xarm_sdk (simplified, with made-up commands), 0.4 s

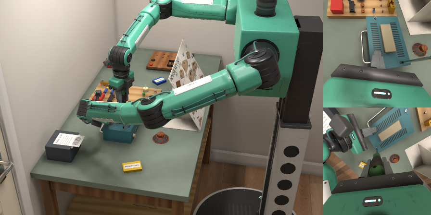R 601 63 222, 0 -1 -100, -49 -87 0, 33. L 676 23 81, -26 -66 -70, -93 37 0, 0. Base. Camera 278 1639 1245, 8 -83 -55, -99 -10 0
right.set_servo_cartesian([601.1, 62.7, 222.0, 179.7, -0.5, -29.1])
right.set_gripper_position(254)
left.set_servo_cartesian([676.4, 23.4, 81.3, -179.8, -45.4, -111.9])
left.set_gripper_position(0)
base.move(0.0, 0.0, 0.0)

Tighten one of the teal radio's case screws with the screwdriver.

right.set_servo_cartesian([604.1, 64.0, 217.0, 179.9, -0.3, -85.3])
right.set_gripper_position(177)
left.set_servo_cartesian([675.4, 22.8, 71.4, -180.1, -44.7, -111.6])
left.set_gripper_position(2)
